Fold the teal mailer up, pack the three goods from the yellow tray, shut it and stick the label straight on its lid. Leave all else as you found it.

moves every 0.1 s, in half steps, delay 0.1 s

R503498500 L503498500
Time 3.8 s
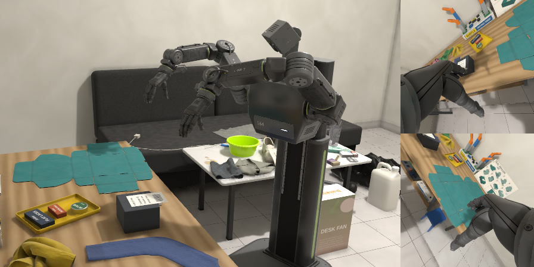C517 R456619747500600500431500428081t513490603i518589604m503590605r489590602l476588586e528574812 L496619637500600500569500572081t513510603i518411604m503410605r489410602l476412586e582561626

B501497498
B505491494
B511481487
B516471480
B521462474
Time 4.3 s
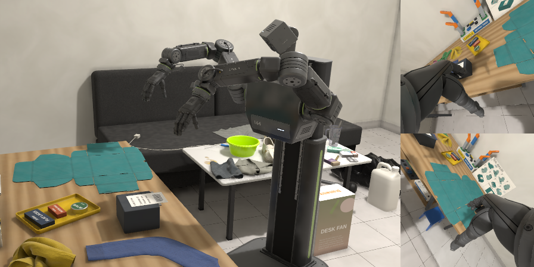C517 R450618754500600500428500430081t513490603i518589604m503590605r489590602l476588586e523574817 L486619642500600500572500570081t513510603i518411604m503410605r489410602l476412586e571561628

B525455469
B528448465
B529444462
B531441460
B532440459
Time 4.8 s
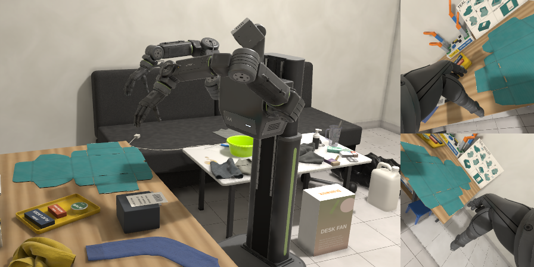C517 R427619779500600500421500439081t513490603i518589604m503590605r489590602l476588586e510574831 L450619664500600500579500561081t513510603i518411604m503410605r489410602l476412586e538561639

B532439459
B530441461
B528445463
B526451467
B523458471
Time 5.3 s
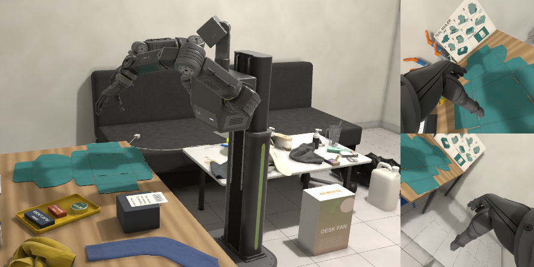C517 R402619817500600500412500452081t513490603i518589604m503590605r489590602l476588586e491574858 L407619700500600500588500548081t513510603i518411604m503410605r489410602l476412586e487560663

B519466476
B514474482
B509484489
B504493495
hold
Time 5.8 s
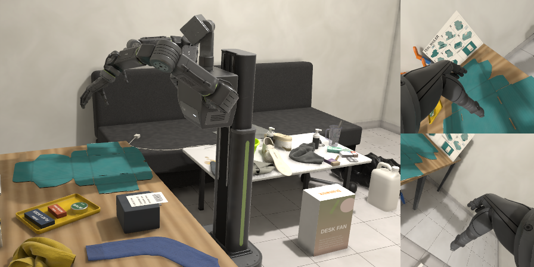C517 R395619832501600500410500457081t513490603i518589604m503590605r489590602l476588586e486574867 L393619715500600500590500543081t513510603i518411604m503410605r489410602l476412586e471560673

hold
hold
hold
hold
hold
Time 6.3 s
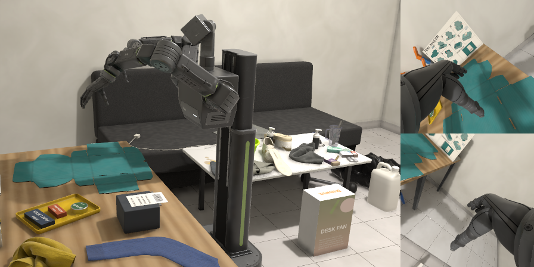C517 R395619832500600500410500457081t513490603i518589604m503590605r489590602l476588586e486574867 L393619715500600500590500543081t513510603i518411604m503410605r489410602l476412586e470561673

hold
hold
L503500500
Re497496500 Le496498502
R503500500e497490500 Le496492502
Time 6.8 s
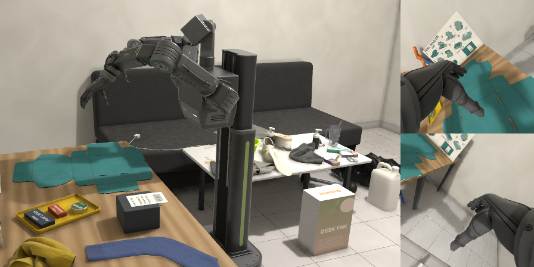C517 R395619832500600500410500457081t513490603i518589604m503590605r489590602l476588586e486574867 L394619715500600500590500543081t513510603i518411604m503410605r489410602l476412586e470561673

Re496482502 Le494488500
Re496476502 Le492484500
R503500500e496472502 Le490480499
Re494468503 Le489478501
Re493462502 L503502500e489474501
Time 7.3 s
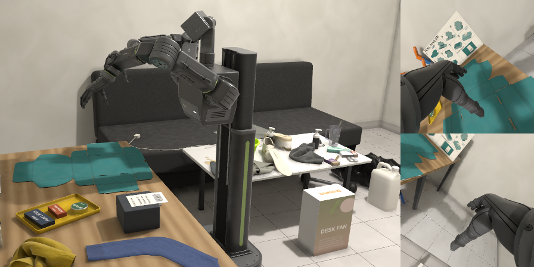C517 R395619832500600500410500457081t513490603i518589604m503590605r489590602l476588586e486571867 L394619715500600500590500543081t513510603i518411604m503410605r489410602l476412586e469558673

Re493458502 Le487472502
Re490454502 Le485470502
Re487450502 Le485468502
Re486448504 Le485468502
Re485448502 Le483468504
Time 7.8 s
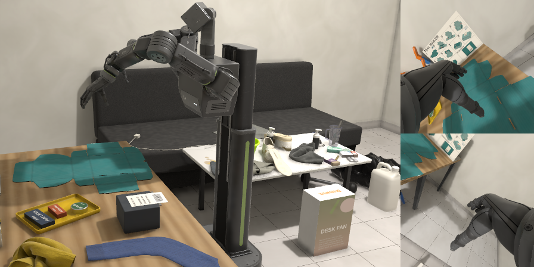C517 R395619832500600500410500457081t513490603i518589604m503590605r489590602l476588586e484561868 L394619715500600500590500543081t513510603i518411604m503410605r489410602l476412586e466551673

Re483448504 Le483468504
Re482446502 Le483468504
Re479446502 Le483470504
Re477446501 Le483470504
Re476448503 Le483472504
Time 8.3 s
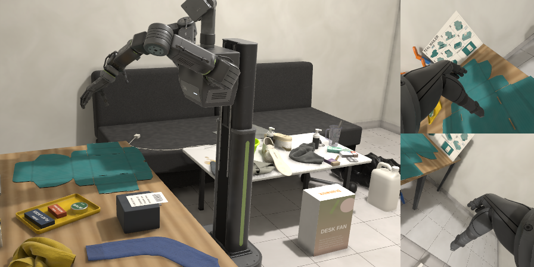C517 R395619832500600500410500457081t513490603i518589604m503590605r489590602l476588586e482552868 L394619715500600500590500543081t513510603i518411604m503410605r489410602l476412586e464546674

Re473448503 Le482472505
R503498497e472448501 Le483470507
Re472450501 L503498497e483472507
Re472454501 Le483474507
Re473460503 Le486478506
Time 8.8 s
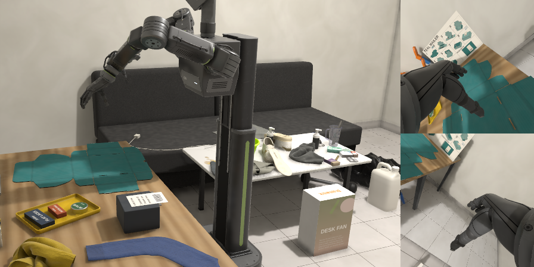C517 R395619832500600500410500457081t513490603i518589604m503590605r489590602l476588586e476540869 L393619715500600500590500543081t513510603i518411604m503410605r489410602l476412586e460539675

Re477466501 Le488482505
R504496498e482474502 Le490486505
Re485480502 L503496500e492488503
Le493490505
hold
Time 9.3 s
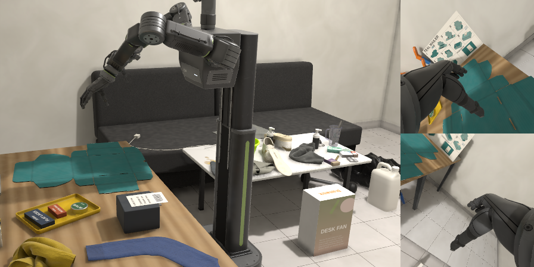C517 R395619832500600500410500457081t513490603i518589604m503590605r489590602l476588586e473535869 L393619715500600500590500543081t513510603i518411604m503410605r489410602l476412586e458536675

hold
hold
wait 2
L505500510503504500500
L506504527506510497500e495520493
L508506551511520497500e492542485
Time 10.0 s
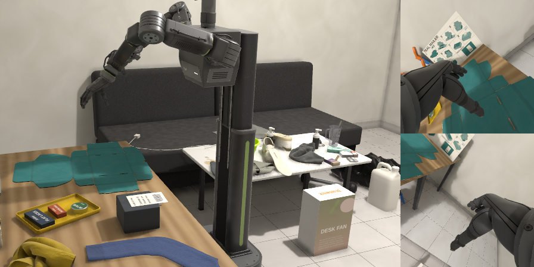C517 R395619832500600500410500457081t513490603i518589604m503590605r489590602l476588586e472534869 L394619715500600501591499542081t513510603i518411604m503410605r489410602l476412586e458536675

L509506573517528496500e492568474
L509502589524536497500e493594466
L503494592530540500500e495612466
Re499504501 L494482584533542505500e505634462
L485472559534538510500e518650457
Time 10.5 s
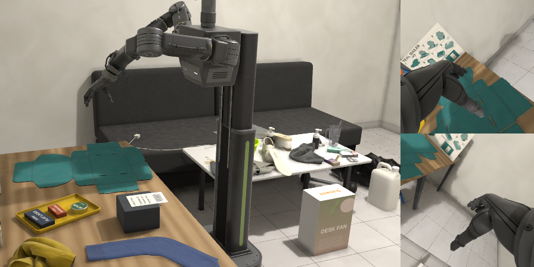C517 R395619832500600500410500457081t513490603i518589604m503590605r489590602l476588586e472534869 L394619733504599515598493518081t513510603i518411604m503410605r489410602l476412586e456553669

L471468517533532517500e533668457
L460476464529520521500e552680461
L454494405522508523500e572680462
L458524344514496521500e592678470
L475560292502484515500e609668475
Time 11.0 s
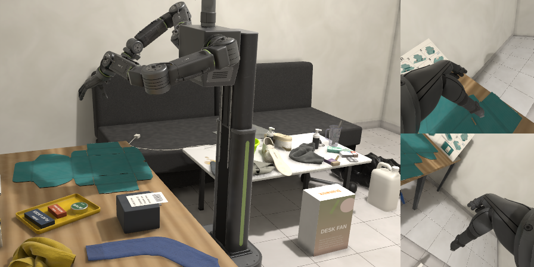C517 R395619832500600500410500457081t513490603i518589604m503590605r489590602l476588586e472534869 L386615727496594533600503504081t513510603i518411604m503410605r489410602l476412586e466586662

L500596252489476509500e624656482
L536628228480472501500e632638488
L574646222473470491500e638618493
R503498500 L607652233469472483500e637598497
L631646254466474478500e628576502
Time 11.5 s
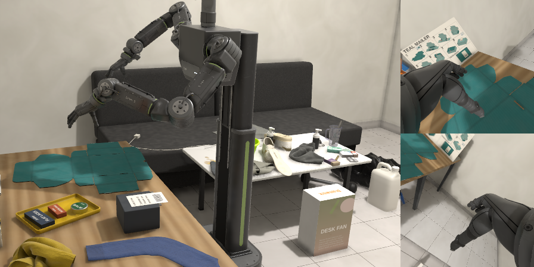C517 R395619832500600500410500457081t513490603i518589604m503590605r489590602l476588586e472534869 L392638677491597522598505520081t513510603i518411604m503410605r489410602l476412586e492613658

L639630286467478473500e613558503
L633608323472482475500e595540502
L611580368476488479500e572528503
L581552414482492484500e548516503
L549528452
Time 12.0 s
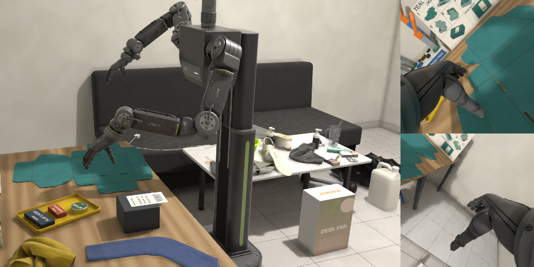C517 R395619832500600500410500457081t513490603i518589604m503590605r489590602l476588586e472534869 L416659644504600504595494531081t513510603i518411604m503410605r489410602l476412586e510621659

hold
hold
hold
hold
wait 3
L503498500
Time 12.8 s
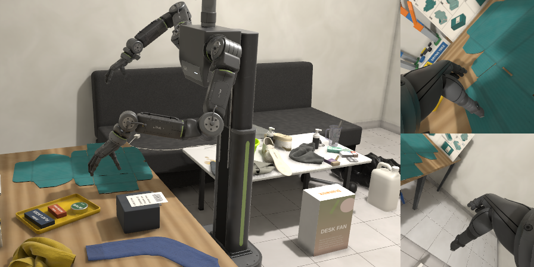C517 R395619832500600500410500457081t513490603i518589604m503590605r489590602l476588586e472534869 L419660641507600502595493532081t513510603i518411604m503410605r489410602l476412586e511622659

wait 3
R501500496500498500500 L503498500
R498508487501496499500
R492520474504490496500
R484536456507484493500
R476550438508480491500
R469564418511476491500
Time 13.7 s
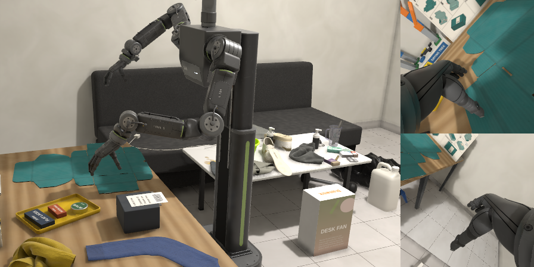C517 R394622829502600502412503453081t513490603i518589604m503590605r489590602l476588586e468537869 L419660641507600502595493532081t513510603i518411604m503410605r489410602l476412586e512622659

R464574400512474492500
R461582382514474494500
R459584363511476497500
R460586345510480501500
R465582330506486505500e398658424
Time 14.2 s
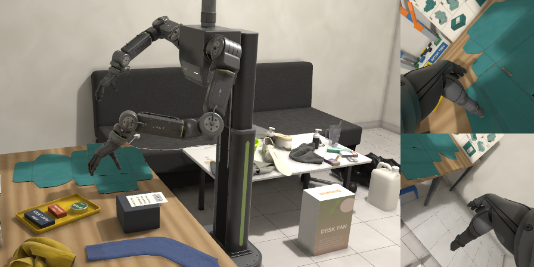C517 R387636809508599510421512440081t513490603i518589604m503590605r489590602l476588586e448555866 L419660641507600502595493532081t513510603i518411604m503410605r489410602l476412586e512622659

R471576320503496508500e413668408
R479568317499506510500e435674393
R489560318496514510500e456674379
R498548323493522510500e476664371
R507540337490530508500e495652366
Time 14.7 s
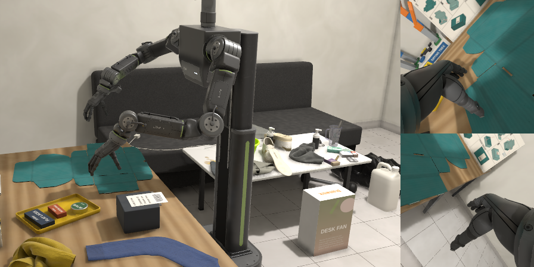C517 R380653772504599513422511438081t513490603i518589604m503590605r489590602l476588586e430593844 L419660641507600502595493532081t513510603i518411604m503410605r489410602l476412586e512622659

R515530352490534505500e512634368
R522524371490536502500e523616373
R526518391490536499500e531596385
R528514412491534498500e535578399
R525510431493528496500e533558416
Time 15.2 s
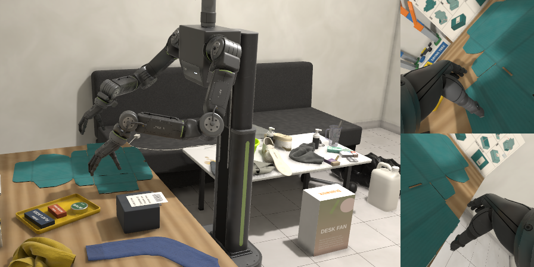C517 R383659747504600507411507455081t513490603i518589604m503590605r489590602l476588586e433613824 L419660641507600502595493532081t513510603i518411604m503410605r489410602l476412586e512622659

R522506452494522497500e527540438
R514504470497514497500e518524459
R509502487
hold
hold
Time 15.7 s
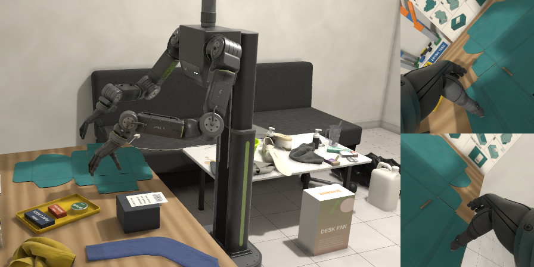C517 R387660736507600502406508468081t513490603i518589604m503590605r489590602l476588586e438621812 L419660641507600502595493532081t513510603i518411604m503410605r489410602l476412586e512622659

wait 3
R501498501
hold
R503496503
hold
R501498501
hold
hold
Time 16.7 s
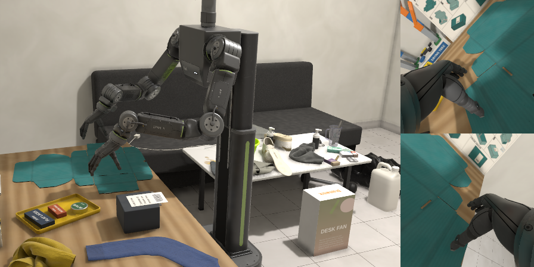C517 R387660737507600502406508468081t513490603i518589604m503590605r489590602l476588586e438621812 L419660641507600502595493532081t513510603i518411604m503410605r489410602l476412586e512622659

R503504500 L503504500
R504532501499502501500 L504530498
R506562500 L506560497
R506574500 L504574498
R506570500 L504570501
R504548501 L504548501500500500500
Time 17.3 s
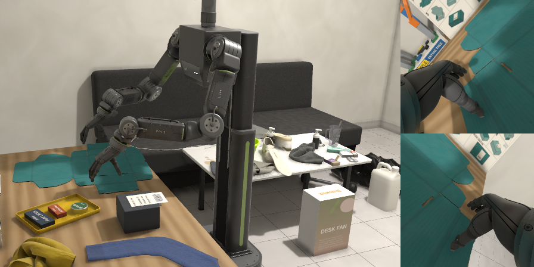C517 R387669736507600502405507469081t513490603i518589604m503590605r489590602l476588586e441623811 L419668640507600502595493532081t513510603i518411604m503410605r489410602l476412586e512623661

hold
R501508501
L501508501501500499500
R500506500501500499500
L500506500
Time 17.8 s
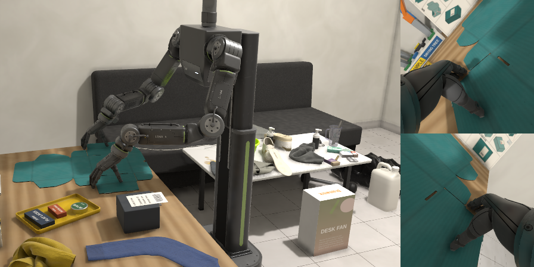C517 R387672736505600501405506469081t513490603i518589604m503590605r489590602l476588586e441624811 L420672640505600502595494532081t513510603i518411604m503409604r489410602l476412586e512623662

R500506503 L501506501m500501501
R506504508501498499500 L510504509503498497500
R514502518m500500501 L522502520m500501502
R521500527500496497500 L536500532501496496500
R527500538501494496500m499497502 L547502543501494496500m502505502
R533500544500494497500 L556502551m502508502
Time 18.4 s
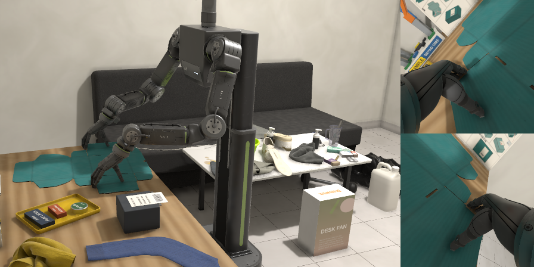C517 R389672738505600502406505467081t513490603i518589604m504593604r489590602l476588586e443624815 L422672643505600502594494533081t513510603i518410604m502405605r489410602l476412586e517625663

R538500548500494497500m499494502 L561502555501494499500m501508502
R539502549501494499500 L564502558501492499500m501509501
R541502550503492497500m499494501 L565502559503492497500m501508501
R541502550503492497500m499494501 L567502558501492496500
R541502550501492496500 L565502559501492496500i500501500m500506501
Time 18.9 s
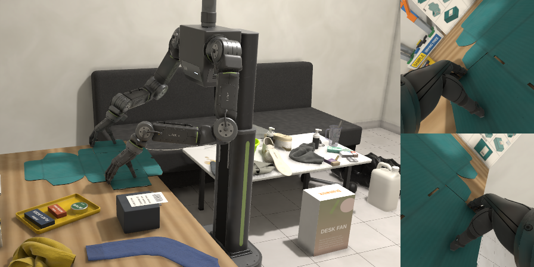C517 R395672746505600502407505463081t513490603i518590604m503592606r489590602l476588586e446623823 L432672652505600502593495537081t513510603i518411604m504410605r489410602l476412586e527628667

R538502548500494497500e513480555 L562502556
R536502543500494497500m500494500 L558502552503494497500
R533504538501494499500 L552502547503494497500m500504501
R528500531 L543500539i500499500
R518484516 L524486524m500503501
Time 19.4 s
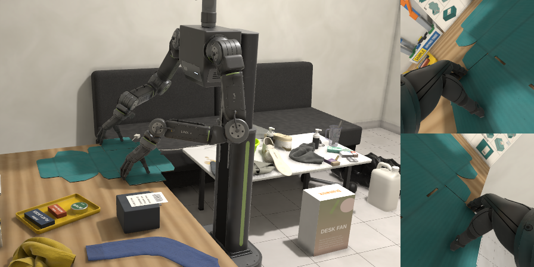C517 R402672756505600502409505459081t513490603i518589604m503588605r489590602l476588586e450619835 L444672664505600503591494542081t513511603i517411604m503412605r489410602l476412586e539630673

R510464498m500497501 L503468508
R521438476m500501500 L486442495m500501500
R536426463m500504500 L478426488m500497499
R537440468 L484438491
R525464482 Lm500497499
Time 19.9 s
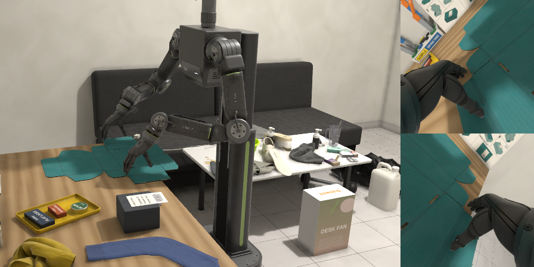C517 R406665754505600503409506458081t513489603i518589604m503587606r489590602l476588586e449618835 L444665665506600504590493542081t513511603i517410604m503413606r489410602l476412586e538630672

R512484492
Lm500499500
hold
hold
Lt512506497i501492496m500490498r499493498l498496498
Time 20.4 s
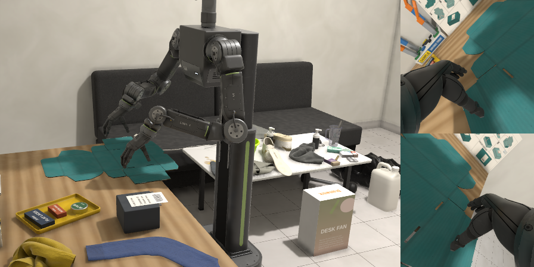C517 R409661752506600503409506458081t513489603i518589604m503589606r489590602l476588586e449619833 L443661664507600504590493542081t513511603i517410604m503410605r489410602l476412586e535629671

L501498501t519514493i502491496m500482494r498482492l496494496
Lt517515491i503492496m500481493r497482491l495495497
Lt515511492i502493496m500482491r497483489l496495496
Lt516506492i501493496m500486492r498485487l497495496
Lt516503493i501493496m500489493r499489489l498495495
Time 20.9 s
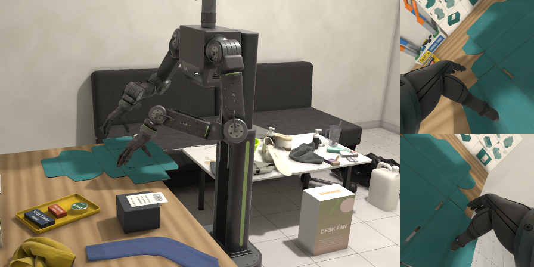C517 R409661752506600503409506458081t513489603i518589604m503589606r489590602l476588586e449619833 L443660664507600504590492542081t539523595i520402600m503383595r486385588l471405580e535629671

Lt518502491i501493496m500492495l498494494
Lt518500490i501493495m500494495
Lt517499489i501493495m500494495l499496495
Lt517499488i501493495l499496495
Lt515497489i501493495l498496495
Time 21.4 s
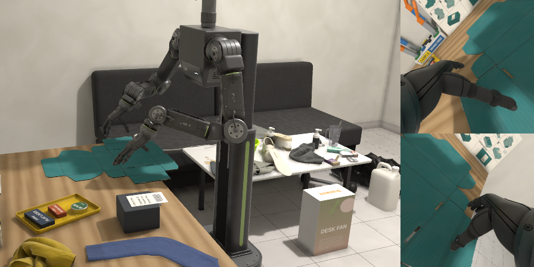C517 R409661752506600503409506458081t513489603i518589604m503589606r489590602l476588586e449619833 L443660664507600504590493542081t568522580i521392594m503372586r485379582l469400575e535629671

Lt512498488i500494494l498496495
Lt512500484i500494494l499497496
Lt511499485i500494494
R505500494500496500500 L501500499499502501500t509497488i501494494
R528502466499484501500 L502506486500514506500t509495487i501494494
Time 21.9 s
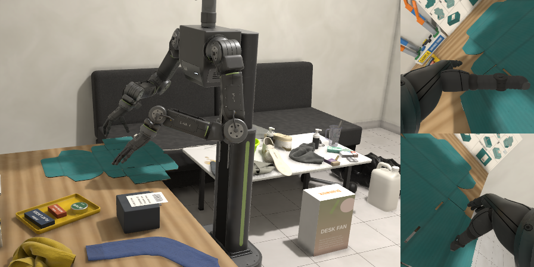C517 R409661752506600503409506458081t513489603i518589604m503589606r489590602l476588586e449619833 L443660664507600504590493542081t586516563i521386589m503371586r485379582l468397572e535629671

R556502432496470504500 L504512471500528508500t509494484i501494494
R577504405495460506500e502528448 L505516459502540513500t508493484i501495494
R588502391496454507500e503530438 L506516454502546515500t507492483
R590504385496452507500e501530431 L506516452502548515500t505492484i500498497
R591504388495452506500e502528426 L506514452501546517500t504493485i500497497
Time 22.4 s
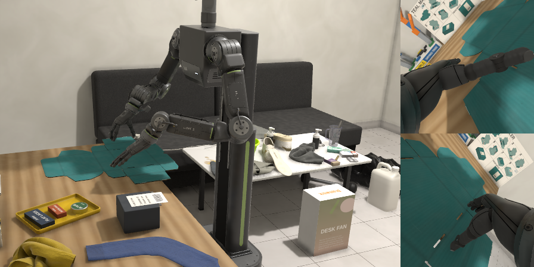C517 R422662735501600502423502437081t513489603i518589604m503589606r489590602l476588586e449624824 L443663657500600504598499518081t600504536i523381583m503371586r485379582l468397572e541623662

R587510392493454507500 L505516450501546517500
R580518402495458506500 L505516450501546517500
R560536428496468504500 L505516450502546515500i500501501
R537552456497480503500 L505516450502546515500i500501501
R519556479 L505516450502546515500
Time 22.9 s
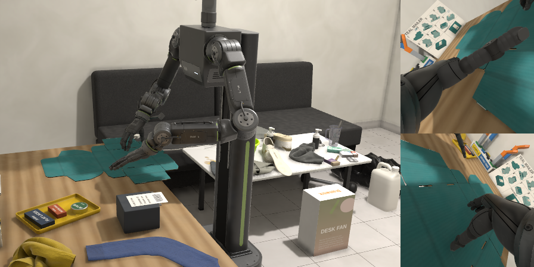C517 R435665718498600500440498420081t513489603i518589604m503589606r489590602l476588586e450628813 L444667649492600506599509489081t602499527i523379581m503371586r485379582l468396571e543616652

R508550494497496503500 L505514450501548517500
R504534501495498509500 L505514450501548517500
R504520504492500515500 L503514452501548517500
R506508505488500522500 L501520457502548515500
R506506505489500525500 L497526468503548511500
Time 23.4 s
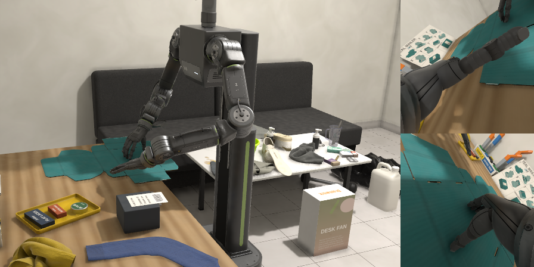C517 R436673716492600497443493418081t512488603i518589604m503589606r489590602l476588586e454630812 L444670639484598511589519459081t602499527i523379581m503371586r485379582l468396571e538612647

R507506507487500526500 L491540486506546505500
R505506507487500526500 L482552505507544498500
R503506506490500520500t502502501m501501500 L469552528507538495500
L458542546505530494500
L448524564
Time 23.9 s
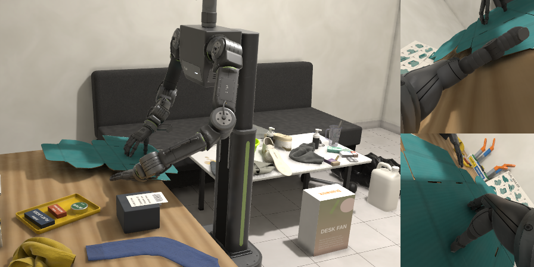C517 R437672716477597489445478419081t511488603i518589604m503590605r489590602l476588586e459631815 L441679638487597520573523435081t602499527i523379581m503371586r485379582l468396571e522615648

Rt503503501 L440512575
L435504581
R499508504499500499500 L432500584
R497512503502500491500m501500500 L431498583
R496514502506500484500 L433498580
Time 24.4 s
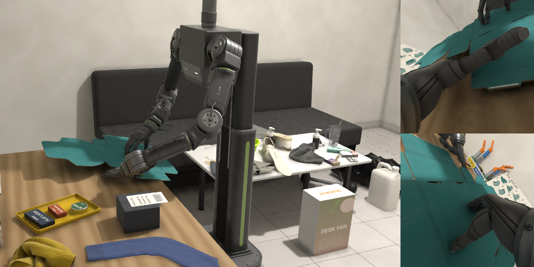C517 R437672716476596489446477419081t512489603i518589604m503590605r489590602l476588586e460631815 L430682652490597521569522432081t602499527i523379581m503371586r485379582l468396571e511617654

R494518500509500478500t504503501e471494487 L452498559i500501500
R494520500511500475500t504504501 L473494535499498501500
R493522502513500474500t504504502m502499501 L497476521497492506500
R494524500513500474500 L514456521495486512500i500497497e573506482
R496524502510500480500t504505502 L528444525495482514500i501497497m501500499
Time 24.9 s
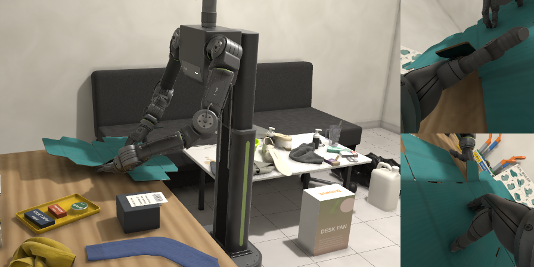C517 R437673716490599495444490418081t512488603i518589604m503591604r489590602l476588586e455630813 L423681661488597520571522433081t602499527i521383584m503371586r485379582l468396571e507619657

L540442531496482513500i503495495
Rm503498503 L550452534500484508500i505492492
L557464535500488506500i508490488
L563476535500492503500i510491487
Rt504506502 L564486528501496501500i510496493
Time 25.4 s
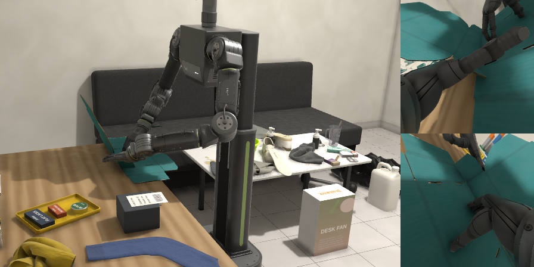C517 R436673715496600497443495418081t513488603i518589604m503590605r489590602l476588586e453629811 L432672667480597516577525442081t602499527i523377579m504371585r485379582l468396571e528619654

Rm503499502 L558494498508504494500i509497493
Rm503499502 L549498466515510487500i506498495
L544498451520516481500i501502502
Rt503507502 L545498457523520478500i497508510
L540498485523520480500i493510513
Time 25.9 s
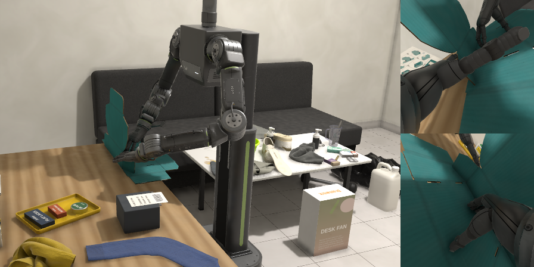C517 R436673716496600498443496418081t513488603i518589604m504590605r489590602l476588586e452629811 L442671663490596525576524440081t602499527i525377577m504371585r485379582l468396571e532616650

Rt503508502 L535500512522520482500i493509510
Rm501499501 L523498537518518484500i496506508
L516498544515514487500i503504506
Rt503509502 L526492504503504497500i511500501
Rt503510503m501499501 L543488455492492506500i507496495m506501503
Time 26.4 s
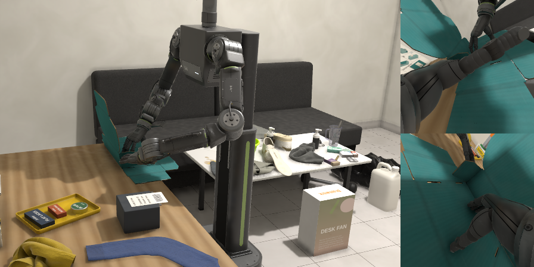C517 R436673715496600498443496418081t513488602i518589604m504589605r489590602l476588586e452629811 L447671667502593537573524436081t602499527i519385588m499371585r485379582l468396571e530616650

Rt503511503 L558484409481482515500i502494494m509504506
Rt503511503 L562484392480478517500i499494494m508504505
Rt503510503m500499502 L547488416484482512500i499495494m501500501
Rt503509502 L526492451i499498497m496497497
L509498478494496503500m495496496
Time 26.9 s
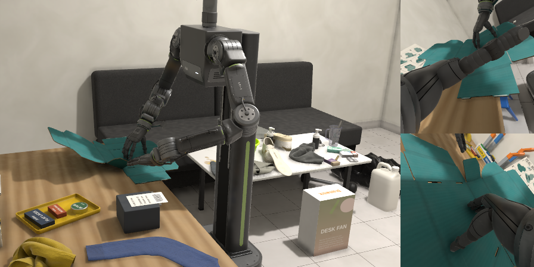C517 R437673716496600498443496418081t512489603i518589604m503590606r489590602l476588586e452629811 L457668651490596527578524442081t602499527i523379581m507374589r485379582l468396571e544610647

Rt504508502 L501500493m497497496
Rt504507502m501498501
Rt504506501
Rt504505501 Lm499497496
Rm501498501 Li500500501
L496502502
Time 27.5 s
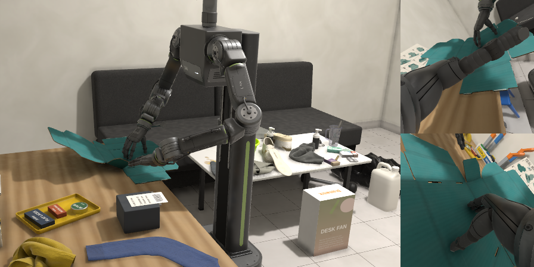C517 R437673716497600498443497418081t512489602i518589604m503591605r489590602l476588586e452629811 L458668650489596526578524442081t602499527i522379581m504372587r485379582l468396571e545610647

L494502500
Rm501497501
L497502500
hold
hold
Rt504505501
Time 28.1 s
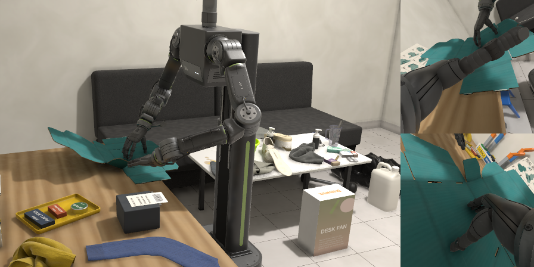C517 R437673716497600498443497418081t512488602i518589604m503590605r489590602l476588586e452629811 L457668650489596526578524442081t602499527i522379582m503372587r485379582l468396571e544610647

hold
hold
hold
Rm501496502
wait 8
Rm501495502
hold
hold
hold
hold
hold
hold
hold
L539508516497496503500
L581514533495492506500e588468510
Rm501495502 L616520545495488509500
L630522550493488510500
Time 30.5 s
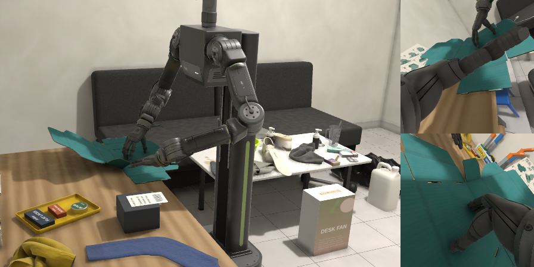C517 R436673716497600498443496418081t513488602i518589604m504590605r489590602l476588586e452629811 L462669652488596524578525443081t602499527i522379582m503371586r485379582l468396571e550609647

L634524551493488510500
L633524553493488510500
L630528553493488510500
L624536550495488509500
L603558547498490509500e566508597
